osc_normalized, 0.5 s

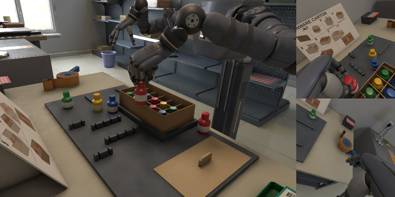R 472 -246 191, 0 0 -100, 100 0 0, 96, tips 15 -12 123, 21 106 124, 4 106 125, -13 107 122, -28 104 102. L 596 298 176, -3 -31 -95, -99 12 -1, 9, tips 15 -29 124, 16 -62 126, 7 -44 66, -10 -40 58, -21 -41 53. Base. Camera 824 847 386, -38 -83 -41, -91 41 3

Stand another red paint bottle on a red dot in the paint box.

[0.000, 0.000, 0.000, 0.000, 0.000, 0.000, -1.00, 0.000, 0.000, 0.000, 0.000, 0.000, 0.000, 0.000, 0.000, 0.000, 0.000, 0.000, 0.000, 0.000, 0.000, 0.000, -0.402, -0.627, -0.001, -0.001, -0.001, -0.573, 1.00, 0.000, 0.000, 0.000, 0.000, 0.000, 0.000, 0.001, -0.007, -0.014, -0.003, -0.005, -0.007, -0.002, -0.004, -0.007, 0.000, 0.000, 0.000]
